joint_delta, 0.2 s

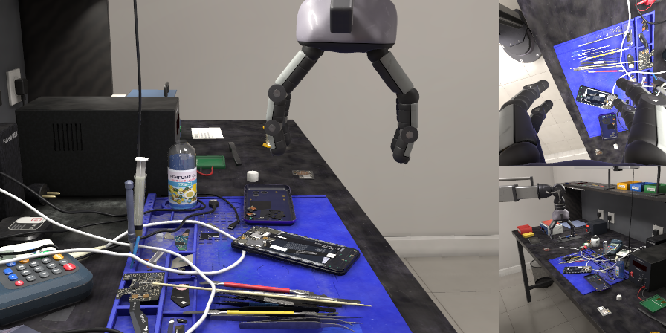R joints -65 105 90 0 -90 -10, 336 611 961, -1 0 -100, 27 96 0, 102, tips 18 -59 147, 18 59 147, -18 59 147, -18 -59 147. Torso joints 877. Camera -198 742 1087, 96 -7 -27, -7 -100 1

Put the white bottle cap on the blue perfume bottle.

R538512513500500558486t500505500i500488500m500488500r500512500
